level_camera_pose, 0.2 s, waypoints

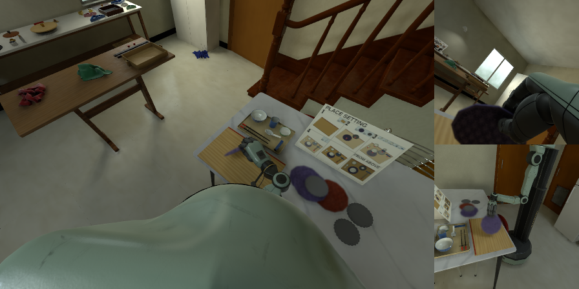R 135 716 435, -32 71 63, -32 -70 63, 1, tips 19 46 147, 27 64 149, 5 68 149, -16 69 145. Base. Camera 891, 0 84 54, 100 0 0
R534679359468571563468430563001t500500500i500500500m500500500r500500500 B500500500

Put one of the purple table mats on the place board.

R524680363463570561463429560000t500508498i499492497r500499500
